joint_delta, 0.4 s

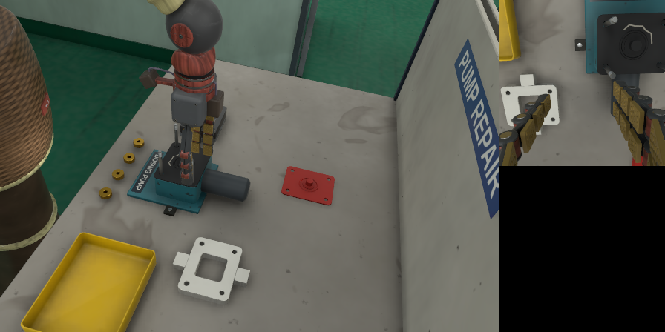R joints 29 24 34 85 0 37 -9, 548 -289 179, 0 0 -100, 35 94 0, 76. Torso joints 365. Camera 525 -852 737, 16 69 -71, 99 -13 10

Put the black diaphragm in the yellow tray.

R431443529572507459562456
